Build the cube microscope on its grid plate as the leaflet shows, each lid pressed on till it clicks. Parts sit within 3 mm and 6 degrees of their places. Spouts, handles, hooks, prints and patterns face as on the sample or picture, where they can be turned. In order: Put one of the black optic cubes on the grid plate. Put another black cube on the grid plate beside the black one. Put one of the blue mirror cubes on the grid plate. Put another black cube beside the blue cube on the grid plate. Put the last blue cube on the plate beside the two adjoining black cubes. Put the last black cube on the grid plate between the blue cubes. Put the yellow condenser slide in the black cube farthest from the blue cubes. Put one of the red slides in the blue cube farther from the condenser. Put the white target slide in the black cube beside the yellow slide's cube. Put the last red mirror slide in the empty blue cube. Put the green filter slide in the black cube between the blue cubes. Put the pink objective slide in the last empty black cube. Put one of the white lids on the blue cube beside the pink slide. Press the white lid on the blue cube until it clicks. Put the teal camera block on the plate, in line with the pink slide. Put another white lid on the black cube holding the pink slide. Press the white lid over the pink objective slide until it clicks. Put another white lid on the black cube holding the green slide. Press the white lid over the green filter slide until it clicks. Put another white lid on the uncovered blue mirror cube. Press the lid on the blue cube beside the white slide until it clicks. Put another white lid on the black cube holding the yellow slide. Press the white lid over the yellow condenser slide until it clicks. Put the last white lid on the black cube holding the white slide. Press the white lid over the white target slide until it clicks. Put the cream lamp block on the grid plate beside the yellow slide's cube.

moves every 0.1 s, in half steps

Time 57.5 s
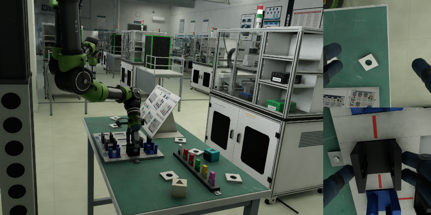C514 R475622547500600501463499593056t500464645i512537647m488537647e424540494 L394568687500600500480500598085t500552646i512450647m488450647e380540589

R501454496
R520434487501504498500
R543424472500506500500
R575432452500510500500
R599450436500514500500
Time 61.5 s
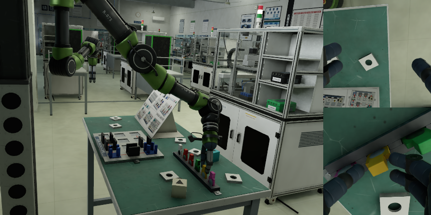C514 R553620501500600500502500600028t500477645i512522647m488522647e481517503 L394568687500600500480500598085t500552646i512450647m488450647e380540589

Rt500504500i500495500m500495500
Rt500504500i500495500m500495500
Rt500504500i500495500m500495500
Rt500504500i500495500m500495500
Rt500504500i500495500m500495500
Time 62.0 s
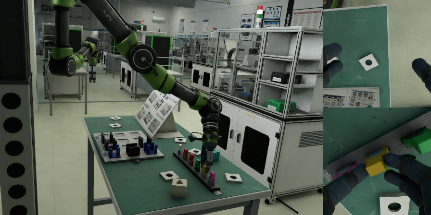C514 R553620501500600500502500600016t500482645i512515647m488515647e481517503 L394568687500600500480500598085t500552646i512450647m488450647e380540589

Rt500499500i500499500m500495500
Rt500499500i500500499m500495500
Rm500495500
R499488497m500495500
R498466499i500499500m500499500
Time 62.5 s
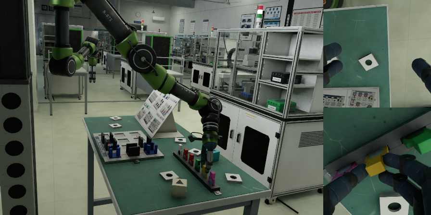C514 R553619501500600500502500600013t500482645i512516647m488508647e481518503 L394568687500600500480500598085t500552646i512450647m488450647e380540589

R492438503500498500500t500504499i500496499m500498499
R478414513500490500500t500506498i500495498m500498498
R455404527502482501500
R427412548502474501500i500495498m500498499
R403430565502468501500
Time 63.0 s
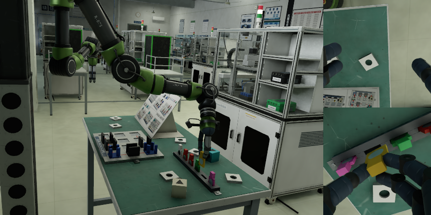C514 R548604504500600501494499600009t500484645i512515646m488505645e465529501 L394568687500600500479500598085t500552646i512450647m488450647e380540589

R386452575501462503500i500494498
R379470581501458503500
R376484584501454503500
R378492585502452501500
R379498583501450503500
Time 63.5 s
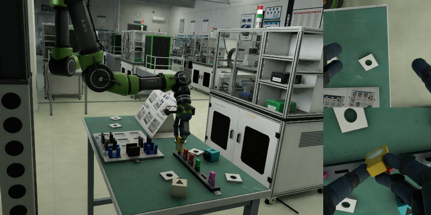C514 R525598521499600501466499594008t500484645i512515646m488504645e441537499 L394568687500600500479500598085t500552646i512450647m488450647e380540589

R379498581503450503500
R382500580503448503500
R384500579503448503500
R385500577501448503500
R388500576501450503500
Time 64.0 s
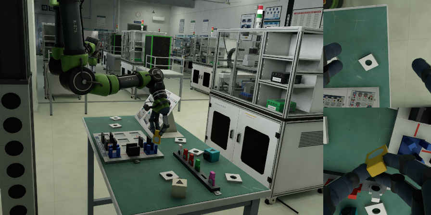C514 R501598538498600501435498576008t500484645i512515646m488504645e426540494 L394568687500600500480500598085t500552646i512450647m488450647e380540589

R386500575501450503500
R385500577503450503500
R384500581503448503500
R381500582503448503500
R380500584501450503500
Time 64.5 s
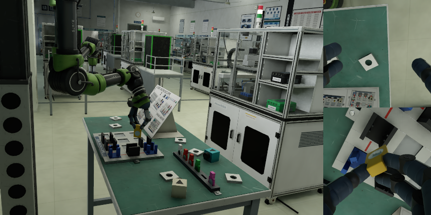C514 R478598554496600500412497548008t500484645i512515646m488504645e420540488 L394568687500600500480500598085t500552646i512450647m488450647e380540589

R379500583501452503500
R378498585500454504500
R378498585500458504500
R379500583500462504500
R388506576501468503500
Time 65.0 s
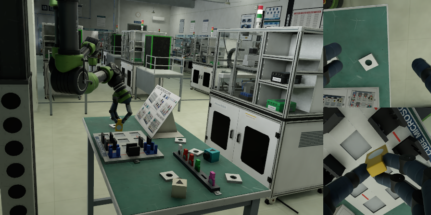C514 R453598571495600498402496518008t500484645i512515646m488504645e422540491 L394568687500600500480500598085t500552646i512450647m488450647e380540589

R402516566501474503500
R426528550501480503500
R455536532
R477534514
L500498496
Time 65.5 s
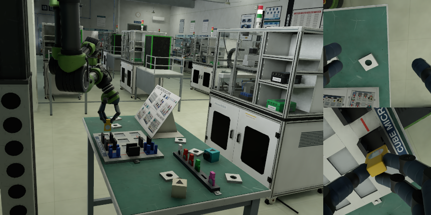C514 R439603581494600497400495505008t500484645i512515646m488504645e422539497 L394568687500600500480500598085t500552646i512450647m488450647e380540589

R496510499502498501500
hold
hold
hold
R498502499502500494500
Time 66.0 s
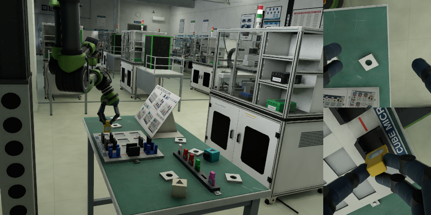C514 R439605581494600498400494504008t500484645i512515646m488504645e422539497 L394568687500600500480500598085t500552646i512450647m488450647e380540589

R496504499503498488500
R496504499503498488500
R497504497
R499504497501500496500
R499508497
